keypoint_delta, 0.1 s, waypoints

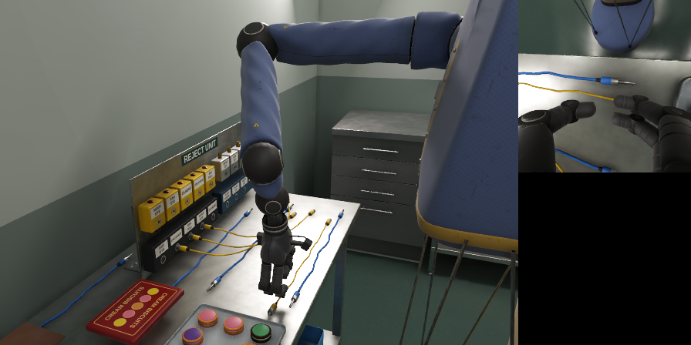R 45 649 945, 9 98 19, -38 21 -90, 25, tips 0 -25 159, 15 22 161, -15 22 160. Base. Camera 689, -1 35 94, 100 2 0

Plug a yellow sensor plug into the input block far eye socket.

R502528501502499504499501496t500499500i500500500m500501500 B500500500
